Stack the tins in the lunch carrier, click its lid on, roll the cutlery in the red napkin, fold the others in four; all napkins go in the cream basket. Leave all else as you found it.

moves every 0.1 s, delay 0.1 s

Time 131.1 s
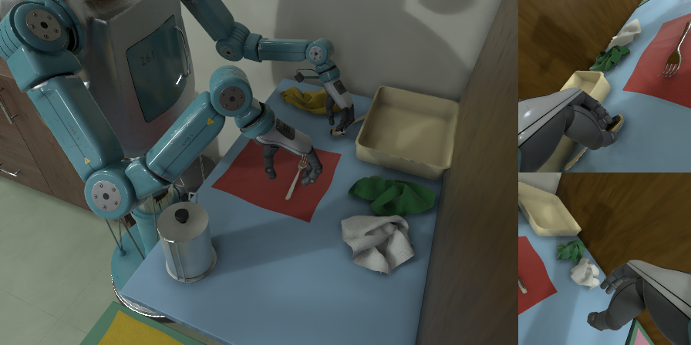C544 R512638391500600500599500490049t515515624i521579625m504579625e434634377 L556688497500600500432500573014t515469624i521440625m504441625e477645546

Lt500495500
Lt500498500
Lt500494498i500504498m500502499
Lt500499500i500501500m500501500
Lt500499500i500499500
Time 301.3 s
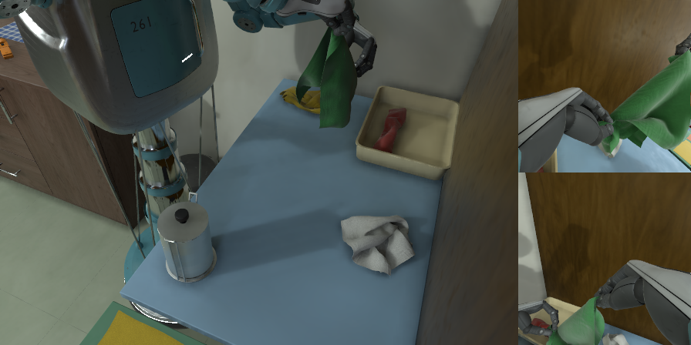C544 R532576422542574553589479459000t513545625i522550626m504547625e436503391 L548618457459552425416511553007t516462622i521440624m504439624e491621545

Lt500509501i500495501
Lt500502500i500499500m500499500
hold
hold
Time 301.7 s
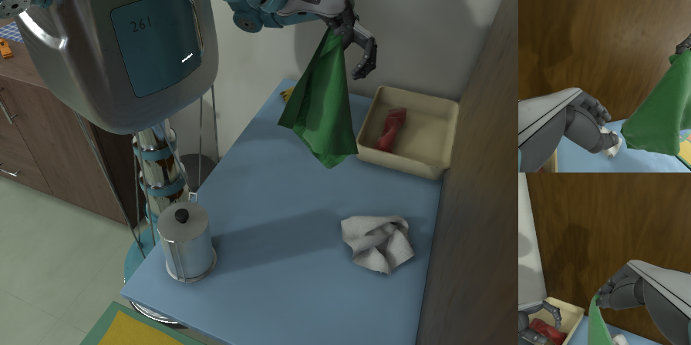C544 R532576422542574553589479459000t513545625i522550626m504547625e436503391 L548618457459552425416511553027t515474624i521433626m504432625e491621545

hold
hold
hold
hold
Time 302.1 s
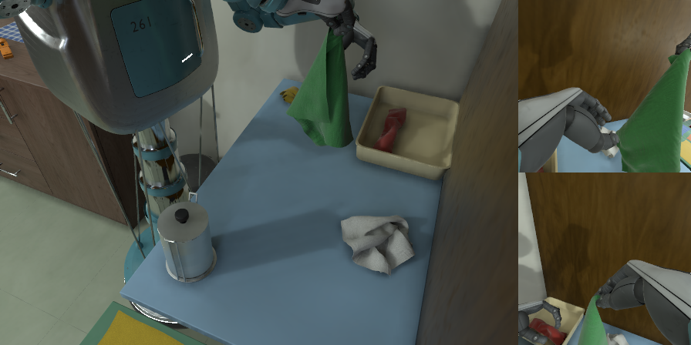C544 R532576422542574553589479459000t513545625i522550626m504547625e436503391 L548618457459552425416511553026t515474624i521433626m504432625e491621545

L500501502
L501503504499500501500t500503500i500497500m500498500
L502506508498499502500m500497500
L504508511498499502500m500498500
